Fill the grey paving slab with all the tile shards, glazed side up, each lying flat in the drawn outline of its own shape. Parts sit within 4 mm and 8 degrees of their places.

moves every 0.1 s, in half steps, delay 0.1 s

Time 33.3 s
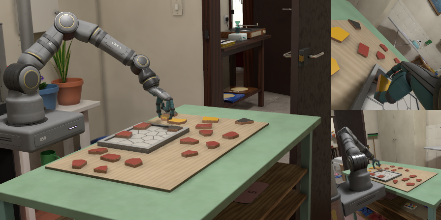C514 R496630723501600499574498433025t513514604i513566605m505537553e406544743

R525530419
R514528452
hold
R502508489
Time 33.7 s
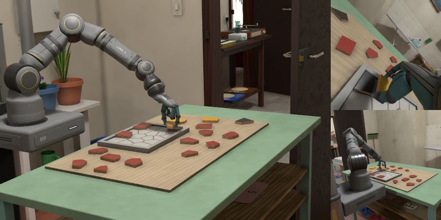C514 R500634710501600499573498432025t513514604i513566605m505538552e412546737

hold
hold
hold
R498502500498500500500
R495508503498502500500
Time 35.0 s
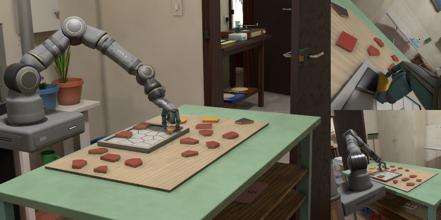C514 R500638711501600498572498431025t513514604i513566605m505538552e414549739

R500500498t501510499i501491499
Rt500503500i500497500
Rt500499500i500501500
R500496498t500499500i500501500
R500486498t500498500i500502500
R501472496500498500500t500498500i500502500
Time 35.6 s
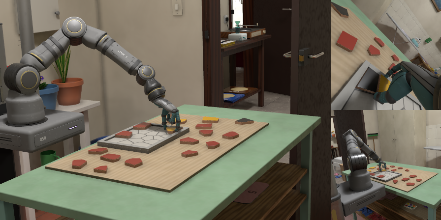C514 R500638711501600498572498431028t513512604i513567605m505538552e414549739

R503456485498492500500t500494500i500505500m500500502
R507446466496482501500t500489500i500510500m500499505
R516456433495464503500t500487500i500512500m500498506
R524474403493444506500m500499506
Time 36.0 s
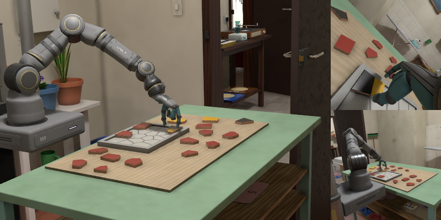C514 R501633709501600497575497434035t512507605i513573606m505537554e413546737

R532488374491430506500m500500505
R534496364491422506500
R536494361488422503500
R534494362488422501500m500500501
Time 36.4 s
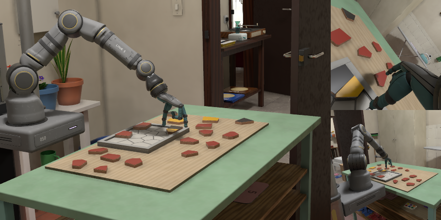C514 R505630693498600493592499461049t513497605i513581606m505536561e416541718

R536492361489422498500m500500501
R535494359489420498500
R537508357489420496500
R533526360490424494500
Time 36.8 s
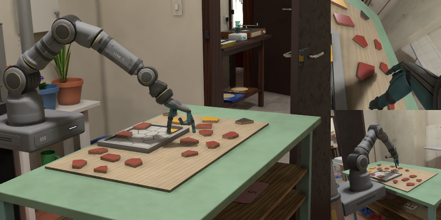C514 R510631673501599486600500502049t513497605i513581605m505536562e417545687

R525542380492440493500
R515548409495456495500
R507538445497474497500
hold
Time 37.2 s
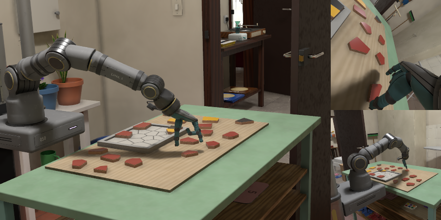C514 R515635654508598483593499536049t513497605i513581605m505536562e416563666

hold
hold
hold
hold
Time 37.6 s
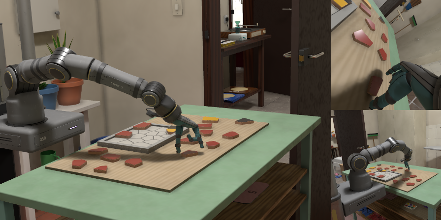C514 R515638650510598483591498542049t513497605i513581605m505536562e416568664

hold
hold
R498498502
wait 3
R500516500t500503500i500498500
R500530502t500508500i500492500
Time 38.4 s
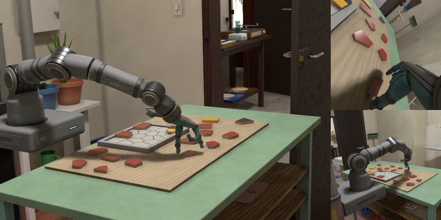C514 R515638651510598483591498542049t513497605i513581605m505536562e416568664

R500530502500502500500t500512500i500489500
Rt500511500i500489500
R500504500t501500500i500501500
Rt500504500i500496500m500500499
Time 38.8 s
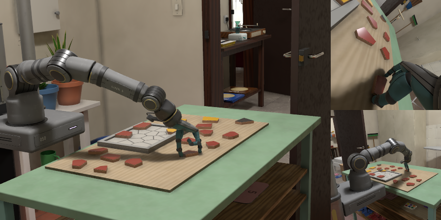C514 R515642651510598483591498541034t513507605i513571606m505536562e416570664

R498496500t501509499i501491499m500500497
R498494500t501513499i501486499
R498486498t501512499m500500497
R498474498500502500500t500513498i501487498m500500497
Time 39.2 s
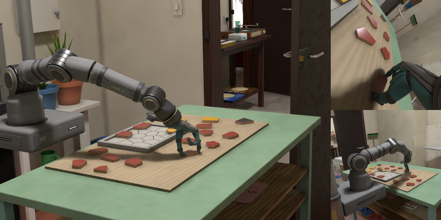C514 R515642651510598482591498541029t513510604i513568605m505536560e416570664

R484456493500512500500
R466442487500528500500m500500497
R431434474500556500500
R397440461500584500500
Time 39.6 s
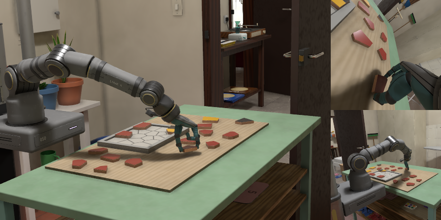C514 R514637650509598482593498536028t513511604i513567605m505536557e414564665

R373460450500604500500m500500498
R360476440500614500500
R357486435500620498500
R354486431500624498500t501513499m500501498
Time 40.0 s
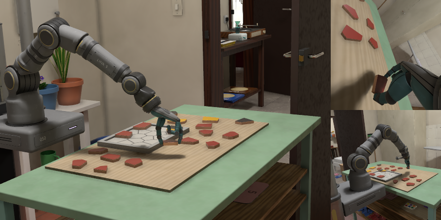C514 R497631645499598480600499490028t513511604i513567605m505537555e409543678

R350486430500628498500
R345484427498632498500e532502630
R341484426496638499500e534520603
R336488425494640501500
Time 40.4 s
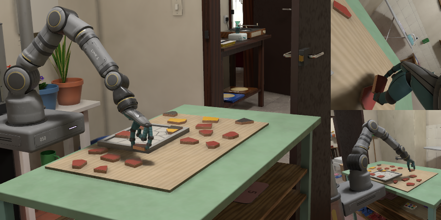C514 R473630635487598486572500431029t513511604i513567605m505537553e413537700

R339490426494638501500
R346494431497632503500
R374508445497608503500
R406522461498580502500
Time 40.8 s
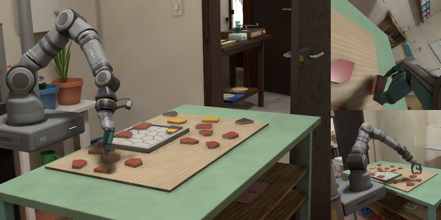C514 R448629624481598497508499400029t513511604i513567605m505538553e418541708

R442524478498548502500
R471516488
hold
hold
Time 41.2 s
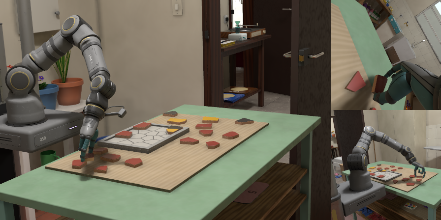C514 R436632619481598503473498404029t513511604i513567605m505538553e422546706

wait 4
R502500498
hold
hold
hold
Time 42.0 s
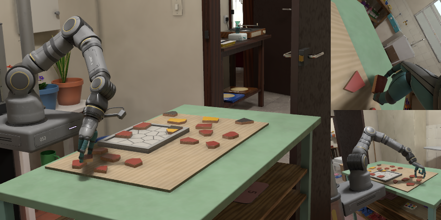C514 R436632619481598503472498404029t513511604i513567605m505538553e422547706

hold
B500504500
B500513500
B500523500
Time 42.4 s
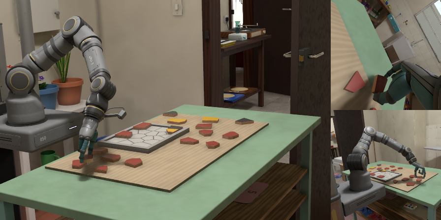C514 R436632619481598504472498404029t513511604i513567605m505538553e423547706

B500533500
B501542500
B501551500
B501558500
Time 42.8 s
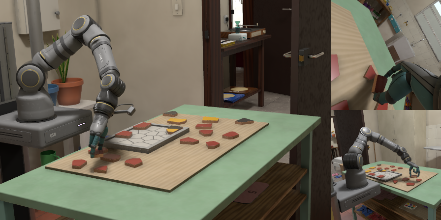C514 R444632632481598503472498404029t513511604i513567605m505538553e429547717

B500563500
B500568500
B501571500
B501573500
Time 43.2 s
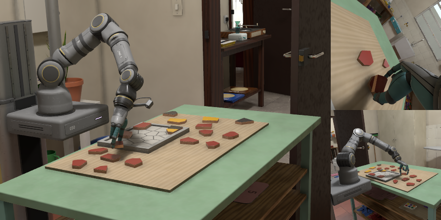C514 R458632655481598503472498404029t513511604i513567605m505538553e443547738

B501572501
B501571501
B501568500
B501564500
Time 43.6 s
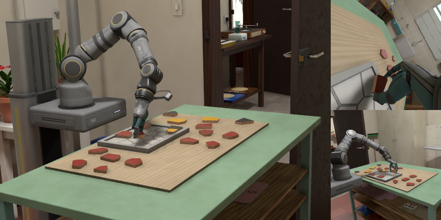C514 R474632680481598503472498404029t513511604i513567605m505538553e459547764

B500558500
B500551500
B500543500
B501535500
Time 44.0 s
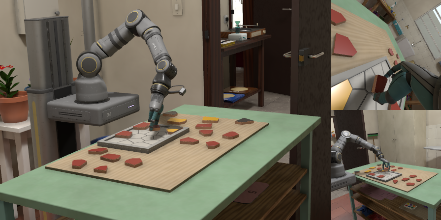C514 R486632700481598503472498404029t513511604i513567605m505538553e471547784

B500525500
B500514500
hold
hold
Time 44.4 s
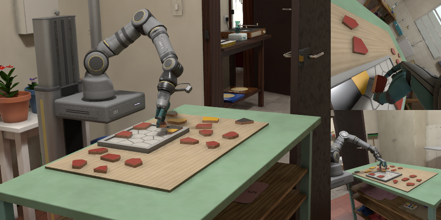C514 R491632708481598503472498404029t513511604i513567605m505538553e477547794

hold
hold
R498506502500498498500
R497512505501498494500
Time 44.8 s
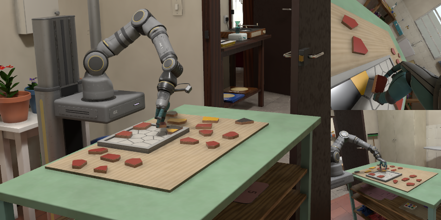C514 R491632707481598503472498404029t513511604i513567605m505538553e477547794

R497518507
R497520505501498494500
R498522502
R500526500
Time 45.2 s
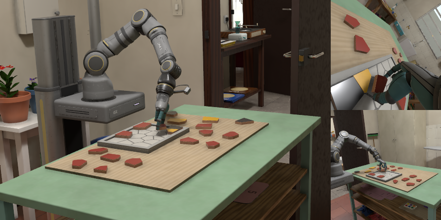C514 R490635708484599503473499404029t513511604i513567605m505538553e477547794

R500524500
R500518500
hold
hold
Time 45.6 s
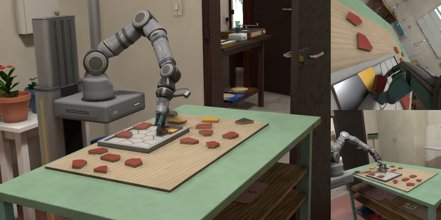C514 R491638708484599503474499404029t513511604i513567605m505538553e478548794

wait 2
R500502498t500506500i500494500
Rt500501500i500499500
Rt500499500i500501500
R500496500t500498500i500501500
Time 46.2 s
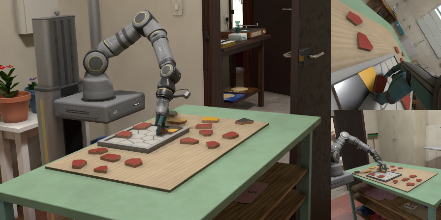C514 R490639708484599503474499404030t513510605i513568605m505538553e479549793

R500486500t500498500i500502500
R498474498t500497500i500503500
R491456486500494500500t500493500i500508500m500499504
R479442468500484498500t500488500i500513500m500499506
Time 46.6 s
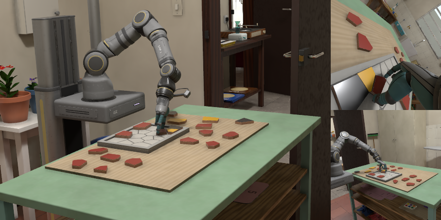C514 R490637708484599503474499404033t513508605i513570605m505538553e478548794

R458450437499468494500t500487499i500512500m500498506
R439466407500452492500i500509499m500500505
R425484387500442492500m500500504
R421494378500438490500t500498500m500501503
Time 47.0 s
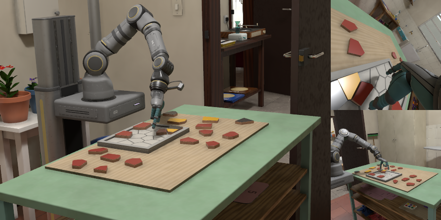C514 R486630701486599501486499401052t513495604i513584605m505536559e472541789

R422496384500442490500
R430494392498446490500
R435492399498450490500
R438492403498452490500e352506393
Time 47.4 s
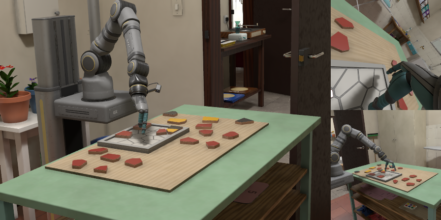C514 R474630683490600499518501402055t513493604i513585605m505537562e456535769

R435492399500450490500e342528395
R432494392502446489500
R428510383504442489500
R422528378503440487500
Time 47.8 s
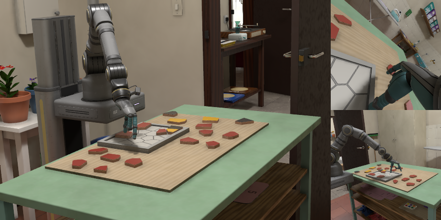C514 R464630668494600497543500410055t513493604i513585605m505537562e433537752

R430542392503448487500
R442550418502460489500
R463542451501476494500
hold
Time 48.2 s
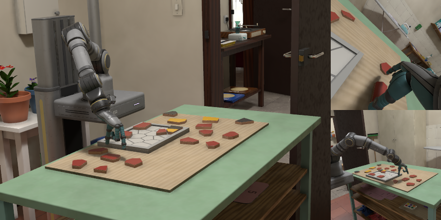C514 R454635651500600499567499426055t513493604i513585605m505537562e414556738

R494514491
hold
hold
hold
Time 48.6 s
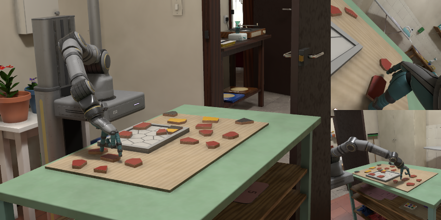C514 R451638648501600499571498429055t513493604i513585605m505537562e412562736

hold
hold
hold
R502498502
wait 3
R500516502t500503501i500497501
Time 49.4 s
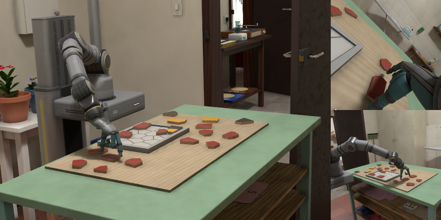C514 R452638648501600499571498429055t513493604i513585605m505537562e412562736

R500530502500498500500t500509500i500490500
Rt500513500i500486500
Ri500489500
R500504500t500504500i500496500
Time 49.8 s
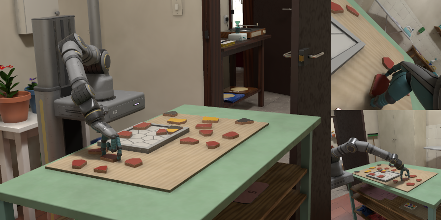C514 R452642649501600499571498430040t513503605i513574605m505537562e412564735

Ri500497500
R500498500t500506500i500492500m500500499
R500496500t501511500i501487500m500500497
R500486500t501512500i501487500
R502474502500502500500t500513499i501487499m500500497
R510456510500508500500t500513500m500500497
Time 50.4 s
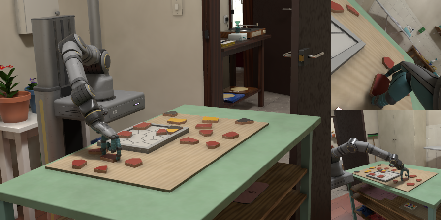C514 R451642649501600499571498430037t513504605i513571605m505537560e412564735

R526442525500520500500
R550436551500538500500m500500497
R571440575500556502500
R584458594500570502500
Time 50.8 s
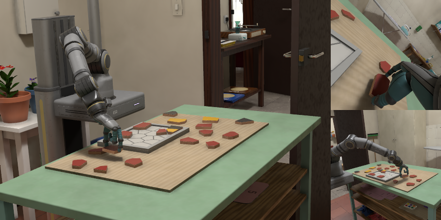C514 R454634651501600499565498424037t513504605i513571605m505537557e414555738

R585476602500574500500m500500498
R577486602500572498500
R568490598498568498500
R564490597498566498500m500501499
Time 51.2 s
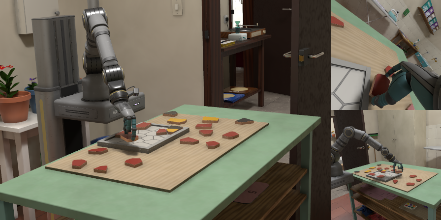C514 R467630666500600499534499406037t513504605i513571605m505537554e436539751

R561490601498564500500
R563490611498566500500e637514642
R563490621498568502500
R564492636498570502500
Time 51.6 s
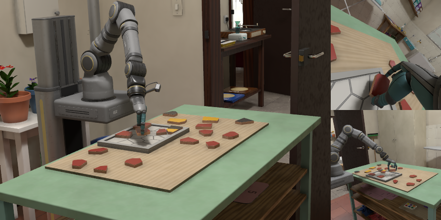C514 R477630682501600499500499400038t513504605i513571605m505538553e460536770

R562494646497572503500
R559500651497572503500
R554508646498568502500
R545522621498556502500
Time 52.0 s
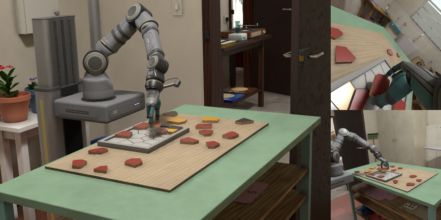C514 R487629704500600499464499407038t513504605i513571605m505538553e473542794

R532536591500540502500
R518534555501524504500
hold
R504510509
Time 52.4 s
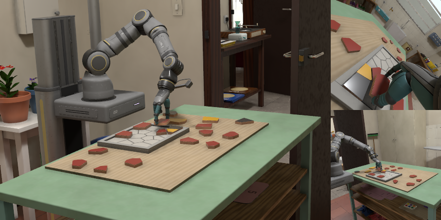C514 R492633720500600498441498419038t513504605i513571605m505538553e477548806

R500504502
hold
hold
hold
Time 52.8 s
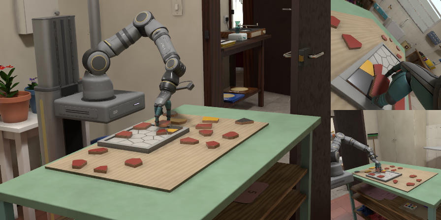C514 R493635721499600498440498420038t513504605i513571605m505538553e478550806

hold
hold
R499498496
hold
hold
R500500498
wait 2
R496502501
R492506502
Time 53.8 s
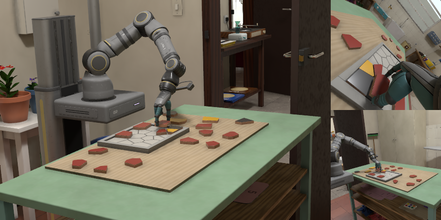C514 R493635721498600498440498420038t513504605i513571605m505538553e478550806

R492512502
R496518501
R500516500
R502512500
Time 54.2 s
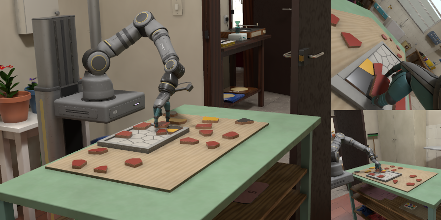C514 R492636721498600498440498420038t513504605i513571605m505538553e479550806

R502506498
hold
hold
hold
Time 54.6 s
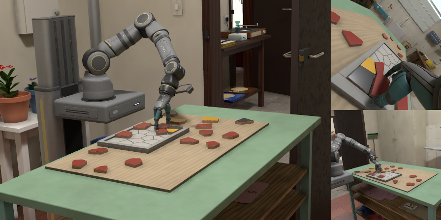C514 R492638721498600498440498420038t513504605i513571605m505538553e479551806

R500500500t501510500i501491500
R500502500t500504500i500497500
R500500500t500499500i500501500
R500496498t500498500i500501500
R500486498t500498500i500501500
R501474496t500498500i500502500
R507460486t500496500i500505500
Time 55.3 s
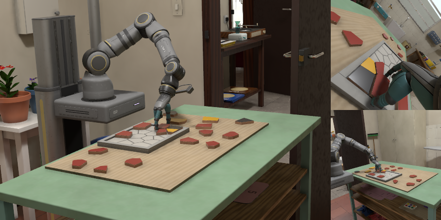C514 R492637721498600498440498420041t513502605i513573605m505538553e479551806

R518452471t500498500i500506500m500499504
R539462443m500500505
R557476412t500501500m500500505
R574490388m500500505
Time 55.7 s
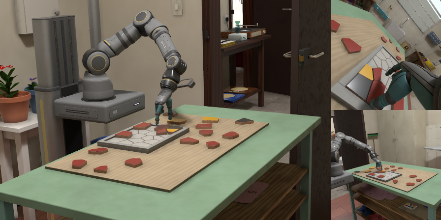C514 R495631718499600499440498420046t512499605i513579605m505537556e478549804

R581500374m500499504
R585514371500500498500m500499503
R580532376m500500502
R564546400
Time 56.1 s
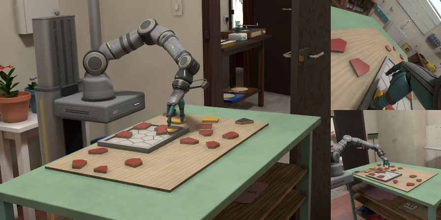C514 R506630700498600499440498420045t512499605i513579605m505536561e484559788

R546552427
R526540458
R512524479
hold
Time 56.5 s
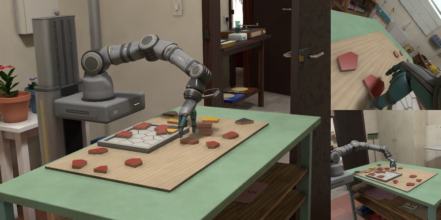C514 R515637687498600499439498420046t512500605i513579605m505537562e484572772

hold
hold
hold
R498516500500502500500t500502500i500497500
R498530502t500508500i500491500
